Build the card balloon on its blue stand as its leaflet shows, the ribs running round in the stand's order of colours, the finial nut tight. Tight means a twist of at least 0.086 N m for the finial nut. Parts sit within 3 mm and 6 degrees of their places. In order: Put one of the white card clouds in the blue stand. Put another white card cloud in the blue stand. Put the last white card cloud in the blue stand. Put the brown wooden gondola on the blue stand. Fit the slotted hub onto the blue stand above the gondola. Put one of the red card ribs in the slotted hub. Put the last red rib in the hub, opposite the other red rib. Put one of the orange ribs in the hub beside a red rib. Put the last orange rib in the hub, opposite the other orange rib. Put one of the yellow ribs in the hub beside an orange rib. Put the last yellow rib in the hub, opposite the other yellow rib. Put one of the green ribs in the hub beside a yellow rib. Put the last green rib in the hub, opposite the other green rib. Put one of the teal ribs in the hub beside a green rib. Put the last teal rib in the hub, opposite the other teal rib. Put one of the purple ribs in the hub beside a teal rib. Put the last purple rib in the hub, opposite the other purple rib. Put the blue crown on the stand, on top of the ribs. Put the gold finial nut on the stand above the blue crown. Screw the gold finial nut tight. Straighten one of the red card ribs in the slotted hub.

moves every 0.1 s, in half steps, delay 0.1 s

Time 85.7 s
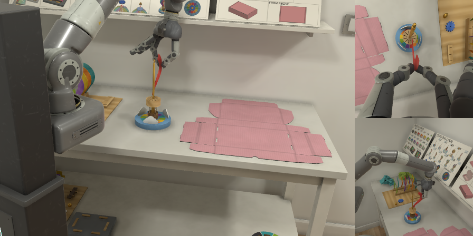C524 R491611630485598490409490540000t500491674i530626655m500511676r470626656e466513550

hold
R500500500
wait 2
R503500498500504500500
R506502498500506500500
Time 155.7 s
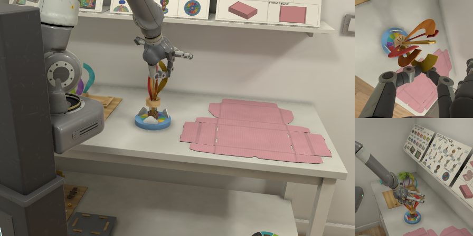C524 R494614596520587545562453563000t500506666i530624656m500521678r470626656e442484506

hold
Re514502496
hold
Re514502496
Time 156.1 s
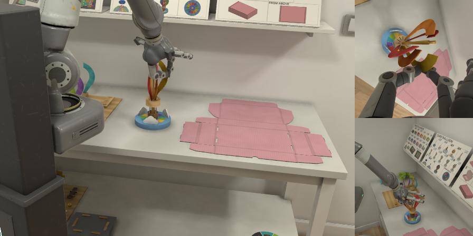C524 R494614596520587545562453563000t500506666i530624656m500521678r470626656e443484505

R496502500
R496494498498502501500
R495488496502506503500
R496492490510516505500
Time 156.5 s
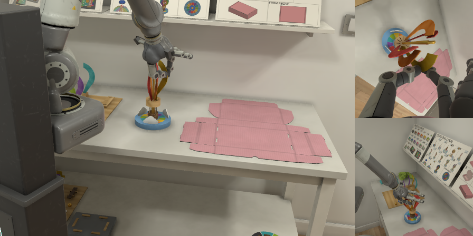C524 R493613595520587545563454563000t500506666i530624656m500521678r470626656e444484504

R497504483514524508500e499498479
R495510482517528508500
R495510482517530508500
R495508484515524505500
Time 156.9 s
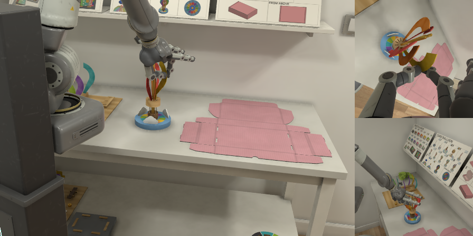C524 R492614592524583550576452544000t500506666i530624656m500521679r470626656e443483500

R497508488512518504500
R499506491507512503500
R500502496506508501500
R497502499503504501500
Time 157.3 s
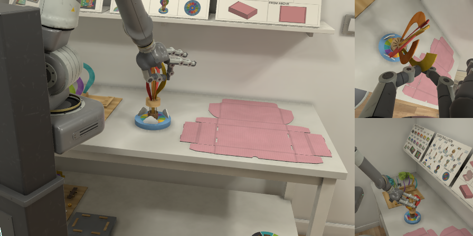C524 R492615590528580553582451530000t500506666i530624656m500521679r470626656e444483497

R499500498
hold
R500500500
hold
